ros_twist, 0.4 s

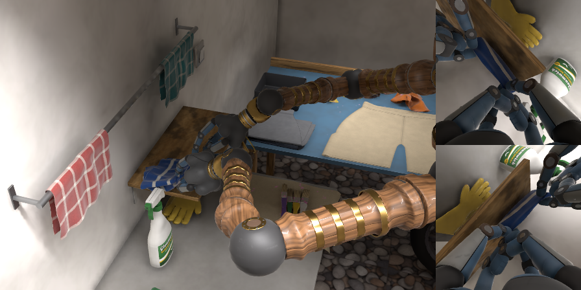R 785 -77 1164, 70 34 -63, 67 -1 74, 0, tips 0 -3 174, -25 0 111, 8 12 180, 18 0 144. L 794 48 1161, 70 -34 -62, -66 0 -75, 0, tips 0 5 175, -27 0 110, 5 -14 183, 12 0 139. Base. Camera 279 1205 2206, 27 -76 -59, -95 -32 -1

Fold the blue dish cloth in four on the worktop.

right_twist: {linear: {x: -0.036, y: -0.001, z: -0.032}, angular: {x: 0.00, y: 0.07, z: 0.02}}
right_gripper: {position: 0.000}
right_thumb: {thumb_x: 0.000, thumb_y: 0.000, thumb_z: 0.000}
right_index: {index_x: 0.000, index_y: 0.000, index_z: 0.000}
right_middle: {middle_x: 0.000, middle_y: 0.000, middle_z: 0.000}
right_ring: {ring_x: 0.000, ring_y: 0.000, ring_z: 0.000}
left_twist: {linear: {x: -0.034, y: 0.000, z: -0.029}, angular: {x: 0.01, y: 0.08, z: 0.00}}
left_gripper: {position: 0.000}
left_thumb: {thumb_x: 0.000, thumb_y: 0.000, thumb_z: 0.000}
left_index: {index_x: 0.000, index_y: 0.000, index_z: 0.000}
left_middle: {middle_x: 0.000, middle_y: 0.000, middle_z: 0.000}
left_ring: {ring_x: 0.000, ring_y: 0.000, ring_z: 0.000}
cmd_vel: {linear: {x: 0.000, y: 0.000}, angular: {z: 0.000}}
